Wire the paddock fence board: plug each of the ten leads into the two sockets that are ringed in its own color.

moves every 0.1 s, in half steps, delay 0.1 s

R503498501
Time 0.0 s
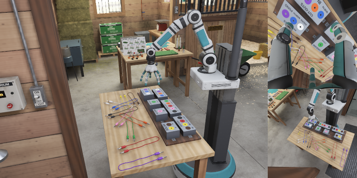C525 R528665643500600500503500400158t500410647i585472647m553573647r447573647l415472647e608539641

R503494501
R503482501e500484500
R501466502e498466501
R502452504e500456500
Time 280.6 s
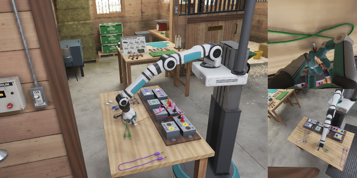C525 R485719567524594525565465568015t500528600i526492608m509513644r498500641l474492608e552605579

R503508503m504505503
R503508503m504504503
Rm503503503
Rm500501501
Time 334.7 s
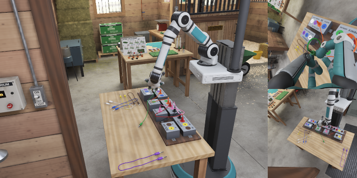C525 R531670622503563578477576439026t500528600i526492608m512512647r488512647l474492608e574537592

R500566500515514474500
R501562502510510483500
R502556504505502491500
R503542503
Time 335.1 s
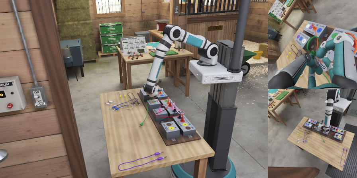C525 R531684622519553583485585449026t500528600i526492608m512512647r488512647l474492608e561557588

R503528501499500498500
R501512502
hold
hold
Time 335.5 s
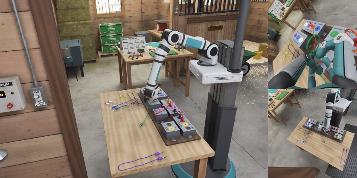C525 R531689622520552583487585450026t500528600i526492608m512512647r488512647l474492608e558564587

hold
R503500501
R501502502499500498500
R501504502
R501504502
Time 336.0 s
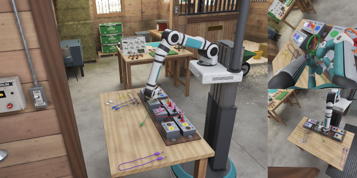C525 R530689622520552583487585449026t500528600i526492608m512512647r488512647l474492608e558564587

R503506503
R503508503
R503512501
R501512502
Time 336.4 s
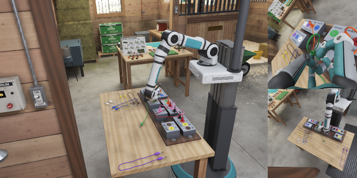C525 R531692622520552583487585449026t500528600i526492608m512512647r488512647l474492608e557566586

R501506502
hold
hold
hold
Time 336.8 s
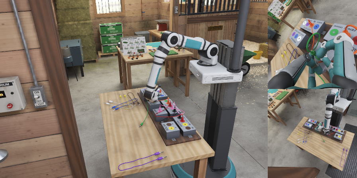C525 R531693622520552583487585449026t500528600i526492608m512512647r488512647l474492608e557567586

Rt500500499m503505500r497505500
hold
Rm503505500r497505500
Rt500500501m503505500r497505500
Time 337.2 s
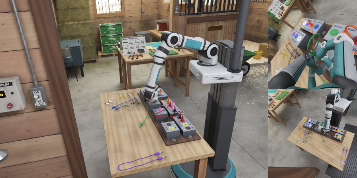C525 R531693622520552583487585449031t500528599i526492608m515515647r485515647l474492608e557567586

Rt500500501m503505499r497504499
Rm503505499r497505499
Rm503506500r497506500
Rm503507501r497507501
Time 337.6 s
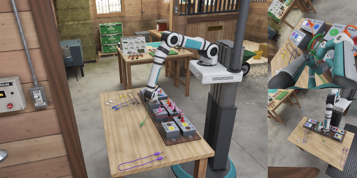C525 R531693622520552583487585449039t500528600i526492608m518520646r482520646l474492608e557567586

Rt500500499m502506501r498507501
hold
Rm501503500r499503500
hold
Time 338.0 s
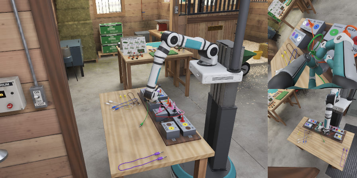C525 R531693622520552583487585449048t500528599i526492608m520527647r480527647l474492608e557567586

R503498503498500501500t500500501
R503486503489502505500
R502474504478506510500
R502474504472508510500
R502480504468506512500
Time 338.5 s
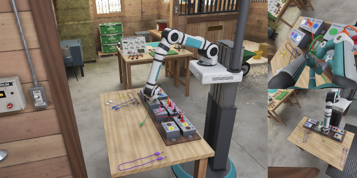C525 R531690622520560578483580443049t500528600i526492608m521528647r480528647l474492608e558560589

R502484504466508512500
R502484506468508512500
R502484506469508514500
R502486506468508512500
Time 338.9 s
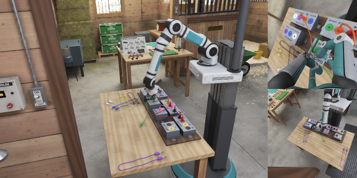C525 R531687622518578560474563427049t500528600i526492608m521528647r480528647l474492608e563547597

R502486506468508512500
R502486506466508512500
R502486506466508512500
R502486506468508512500
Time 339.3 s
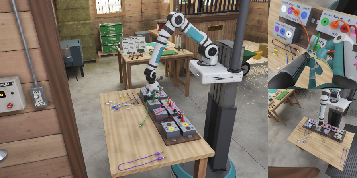C525 R531685622513592538464540416049t500528600i526492608m521528647r480528647l474492608e570537607

R502486504469508514500
R502486504469508514500
R504486505468508512500
R503488507470506511500
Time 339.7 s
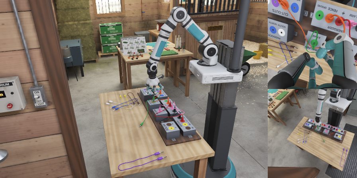C525 R530682622504599512455512411049t500528600i526492608m521528647r479528647l474492608e577530617

R501492506482504508500
R502498504493502503500
R502498499
hold
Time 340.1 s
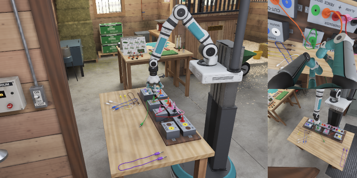C525 R530681622499600500452500412049t500528600i526492608m521528647r479528647l474492608e578528620

hold
hold
R503500501
hold
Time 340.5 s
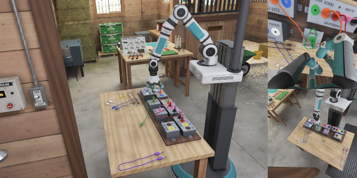C525 R530681622500600500452500412049t500528600i526492608m521528647r479528647l474492608e578528620

hold
hold
Rt500490523m497497500r503497500
Rt500478534
hold
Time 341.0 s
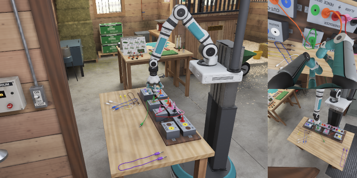C525 R531681622500600500452500412048t500527605i526492608m520528647r480527647l474492608e578528620

Rt500483513r501499500
Rt500484507
Rt500483506
Rt500481508
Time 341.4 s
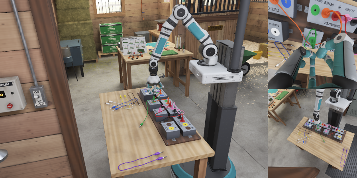C525 R531681622500600500452500412027t500503633i526492608m518525647r482525647l474492608e578528620

Rt500480507
Rt500483504
Rt500490501
hold
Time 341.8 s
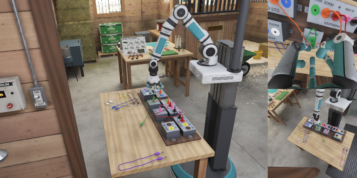C525 R531681622500600500452500412039t500479642i526492608m518525647r482525647l474492608e578528620

Rt500497501
R503502503t500493504
R503524503t500494504
R501544502
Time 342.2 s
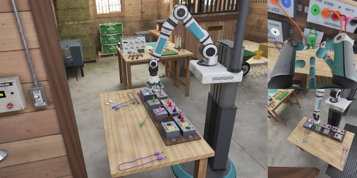C525 R531682622499600500452500412044t500472645i526492608m518525647r482525647l474492608e577530620

R501544502
R503530501
R503514501500500500500
R503502501
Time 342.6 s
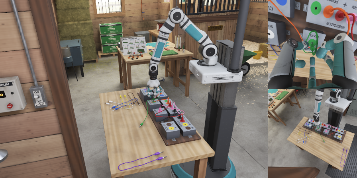C525 R530691622500600500452500412045t500469646i526492608m518525647r482525647l474492608e571535621

hold
hold
Rt500510500m494491500r506492500
Rt500512503m495493501r505493501
Rt500512502m495493501r505493501
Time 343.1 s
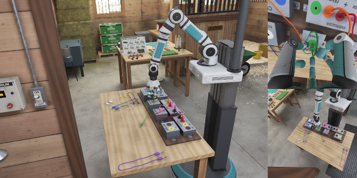C525 R531691622500600500452500412043t500471646i526492608m517524647r483524647l474492608e571535621

Rt500514499m495493500r505493500
Rt500510498m495493500r505493500
Rm494492499r506492499
Rm493490497r506491497
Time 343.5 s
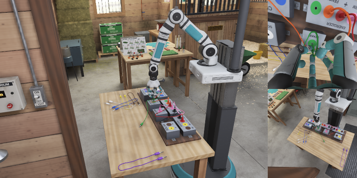C525 R531691622500600500452500412015t500489647i526492608m510514648r490514648l474492608e571535621

Rm493490496r507490496
Rm492488494
Rt500502499m492490494
Rt500504498m492490493r505495497
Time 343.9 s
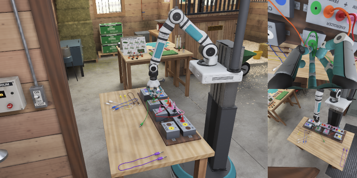C525 R531691622500600500452500412003t500488648i526492608m505506646r495506646l474492608e571534621

Rt500506497m490489490
Rt500508496m490490491r504498498
R503504501t500510495m491492492r505498497
R503510501t500512494m491492491
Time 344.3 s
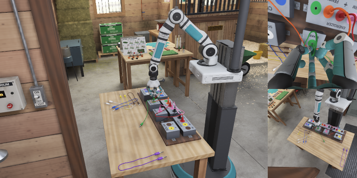C525 R531691622500600500452500412001t500488648i526492608m504505646r494504646l474492608e571535621

R501516502t500514493m490492491r508498495
R501520502t500514492m490490490r510496494
R503520501m489487488r513494492
R503524503r515492490
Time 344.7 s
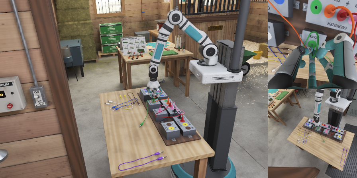C525 R530693622500600500452500412001t500490647i526492608m504507645r495506645l474492608e569536621

R503530503
R503530501
R503522501
R503524503t500499500m496495498r504496498
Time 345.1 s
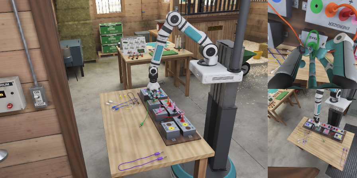C525 R530696622500600500452500412001t500490647i526492608m505506645r495506645l474492608e567539621

R503514503m494492497r506494497
R503502503r505495498
R503498503t500502500m493492496r506496497
R503496503t500505499m491491493r504498498
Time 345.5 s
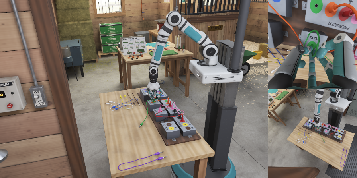C525 R530696622500600500452500412002t500487647i526492608m505505646r494504646l474492608e568538621

R506496504t500508498m494495495r504499498
R504496505t500510496m494496495
Rt500511494m495497495
Rt500511492r507496495
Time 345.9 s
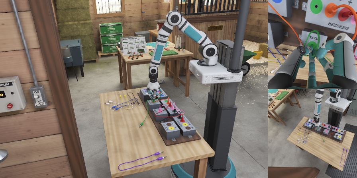C525 R530695622500600500452500412002t500490648i526492608m504507647r494506646l474492608e568538621

Rt500497496m504508501r496508501
Rt500489498m505507501r495507501
Rt500489498m505507501r494507501
Rt500488498m506507500r494507500
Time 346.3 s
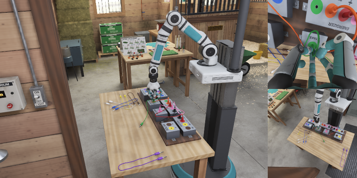C525 R530695622500600500452500412013t500485645i526492608m507513647r492511647l474492608e568538621

Rt500484502m506507500r495507500
Rt500488503m506507500r495507500
Rt500493503m507508500r495508500
Rt500499501r495507500
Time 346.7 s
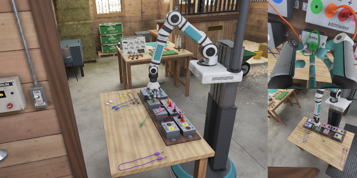C525 R530695622500600500452500412034t500470646i526492608m513519647r486518647l474492608e568538621

Rt500501500r497505500
hold
hold
R503456501
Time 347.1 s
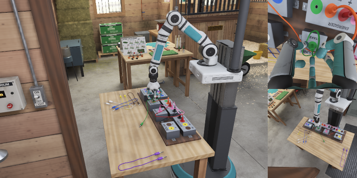C525 R530695622500600500452500412045t500469647i526492608m518525647r482524647l474492608e568538621

R502414499
R500400496498500501500
R495408485496500502500
R478434459494498502500
